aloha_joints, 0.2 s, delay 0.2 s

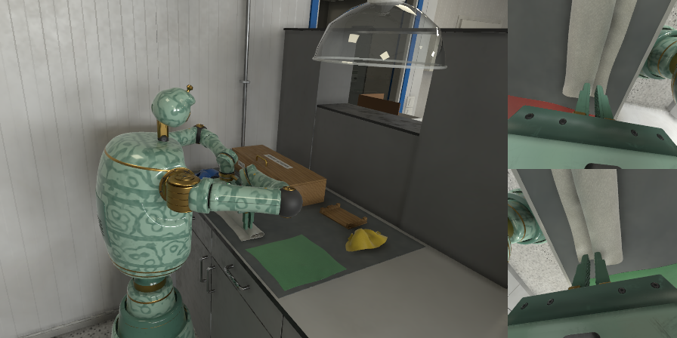R joints 96 35 -96 126 -127 104 -32, 365 -112 951, -1 -1 -100, 100 0 -1, 10. L joints 99 33 -99 124 -124 99 -27, 368 100 951, 0 0 -100, -100 -2 0, 10. Torso joints 317. Base. Camera -233 -1199 1644, 46 82 -34, 88 -47 5
[1.736, 0.573, -1.731, 2.173, -2.162, 1.723, -0.478, 0.09, 1.678, 0.616, -1.669, 2.192, -2.218, 1.809, -0.560, 0.09, 0.317, 0.000, 0.000, 0.000]

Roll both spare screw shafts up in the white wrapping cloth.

[1.747, 0.560, -1.734, 2.066, -2.132, 1.712, -0.570, 0.09, 1.693, 0.597, -1.674, 2.068, -2.188, 1.793, -0.659, 0.09, 0.317, 0.000, 0.000, 0.000]
